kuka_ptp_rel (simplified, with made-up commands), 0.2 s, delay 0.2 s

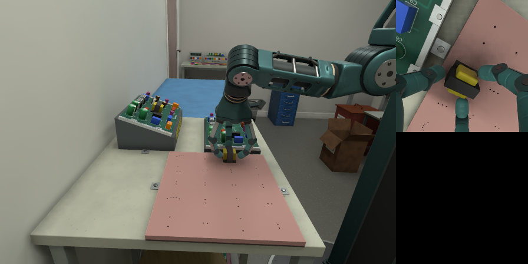R joints 25 13 85 -40 -96 -95, 389 -221 814, 0 0 -100, 43 90 0, 48, tips 0 -33 152, 28 16 152, -28 16 153. Torso joints 735. Base. Camera 696 234 1100, -38 -83 -40, -91 41 3

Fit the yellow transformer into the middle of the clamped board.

PTP_REL {A1 -0.04, A2 -0.06, A3 0.06, A4 0.00, A5 -0.02, A6 0.02}
GRIP(40.1)
SET_thumb({thumb_x 0.0, thumb_y 5.2, thumb_z -0.1})
SET_index({index_x -3.9, index_y -1.9, index_z -0.1})
SET_middle({middle_x 5.1, middle_y -2.6, middle_z 0.6})
